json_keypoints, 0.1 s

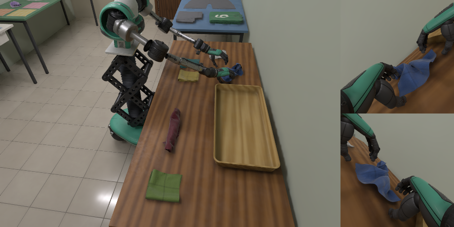R 692 -116 811, 41 24 -88, 76 45 48, 53, tips 15 13 124, 21 81 126, 4 82 125, -12 81 122, -27 83 109. L 660 62 825, 45 -12 -89, -86 22 -46, 59, tips 15 -10 124, 21 -84 125, 4 -84 125, -13 -84 122, -27 -86 109. Base. Camera 526 -1473 1680, -13 74 -66, 99 14 -3
{"right": {"points": [642.4, -144.9, 916.6, 664.2, -132.9, 793.6, 719.7, -99.9, 828.6], "thumb": [15.0, 12.9, 124.4], "index": [20.8, 81.2, 125.5], "middle": [4.1, 81.6, 125.4], "ring": [-12.2, 81.4, 121.7], "little": [-27.2, 83.1, 109.3]}, "left": {"points": [605.7, 75.8, 931.5, 626.0, 70.6, 807.0, 693.3, 53.1, 843.5], "thumb": [14.7, -10.1, 124.3], "index": [21.5, -83.6, 125.3], "middle": [3.7, -83.7, 125.4], "ring": [-12.8, -84.4, 121.7], "little": [-27.4, -86.0, 108.8]}, "base": [0.0, 0.0, 0.000]}

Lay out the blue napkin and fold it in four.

{"right": {"points": [641.2, -150.0, 912.7, 672.9, -133.0, 793.7, 720.2, -104.7, 828.1], "thumb": [15.0, 18.2, 124.4], "index": [20.9, 77.6, 125.5], "middle": [4.1, 78.9, 125.3], "ring": [-12.2, 77.8, 121.7], "little": [-27.2, 78.9, 109.2]}, "left": {"points": [605.7, 75.7, 931.4, 626.1, 70.5, 807.0, 693.2, 53.1, 843.4], "thumb": [14.7, -9.6, 124.3], "index": [21.5, -83.2, 125.3], "middle": [3.7, -84.0, 125.4], "ring": [-12.7, -84.2, 121.7]}}
